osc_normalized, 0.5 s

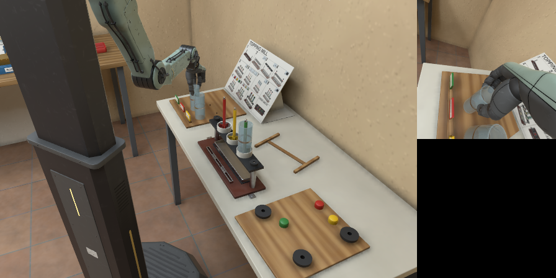R 698 128 124, 0 0 -100, 97 23 0, 43, tips 20 25 148, 31 87 150, 8 88 149, -13 49 74. Base. Camera -599 -684 898, 71 40 -58, 48 -88 -2

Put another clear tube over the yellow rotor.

[0.066, -0.201, 0.412, 0.000, -0.005, -0.066, 0.50, 0.000, 0.000, 0.000, 0.000, 0.000, 0.000, 0.000, 0.000, 0.000, 0.000, 0.012, -0.028, 0.000, 0.000, 0.000]
